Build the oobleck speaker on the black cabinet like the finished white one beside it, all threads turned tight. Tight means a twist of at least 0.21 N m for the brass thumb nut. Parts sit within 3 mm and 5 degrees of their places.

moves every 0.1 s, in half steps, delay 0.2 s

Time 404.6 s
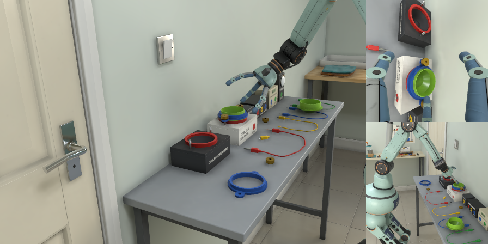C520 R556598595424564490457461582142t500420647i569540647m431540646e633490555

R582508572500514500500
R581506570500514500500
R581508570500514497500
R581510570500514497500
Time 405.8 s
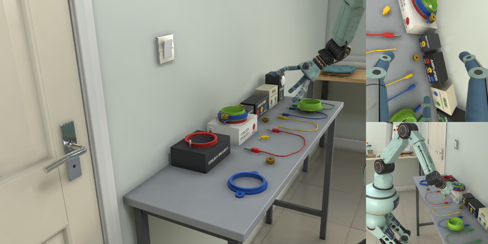C520 R610605642425564514484462591142t500420647i569540647m431540646e654501576

R581516570502516499500
R578514570502514499500
R572514563502512499500
R553520547500510500500
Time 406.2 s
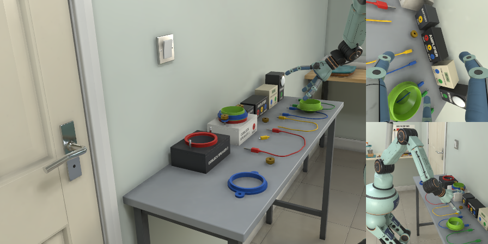C520 R628608658427564522494462592142t500420647i569540647m431540646e662509584

R532524528500508500500
R513516512
hold
R500500500
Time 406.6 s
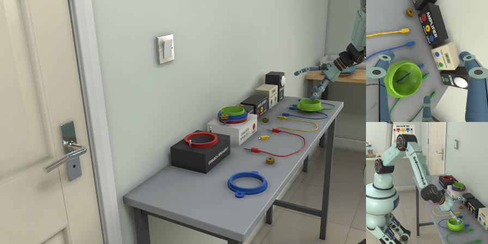C520 R639612667428564526500462593142t500420647i569540647m431540646e667515588

hold
R500502500t500504500i496498500m505497500
R498518501
R495534504t500504500i496498500
R495542504i500499500
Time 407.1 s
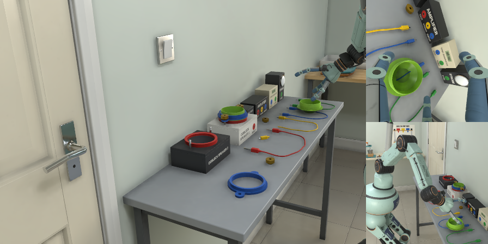C520 R639613667428564527500462592139t500422647i567539647m433539647e667516588

R497542503t500505501i493496502m508495502
R500536503t500501500i500500499m501500500
R500530500t500504501i493496502m507496502
R500518500t500499499i503502499m496502499
